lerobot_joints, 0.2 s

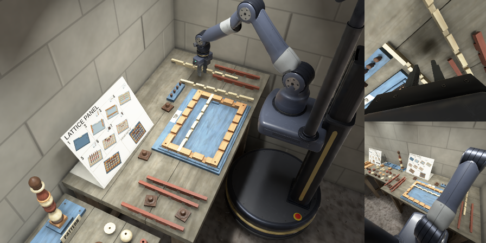R joints 13 56 74 0 50 7, 570 -117 68, 0 0 -100, -35 -94 0, 32. Torso joints 539. Base. Camera 36 1237 1227, 30 -61 -73, -90 -43 -1
{"j1.pos": 13.0, "j2.pos": 55.5, "j3.pos": 74.2, "j4.pos": 0.1, "j5.pos": 50.2, "j6.pos": 7.3, "grip.pos": 29, "t1.pos": 538.7, "forward.pos": 0.0, "left.pos": 0.0, "turn_left.pos": 0.0}

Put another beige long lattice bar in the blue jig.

{"j1.pos": 18.2, "j2.pos": 60.0, "j3.pos": 65.5, "j4.pos": -0.3, "j5.pos": 54.1, "j6.pos": -10.6, "grip.pos": 29, "t1.pos": 538.7, "forward.pos": 0.1, "left.pos": -0.2, "turn_left.pos": 0.0}
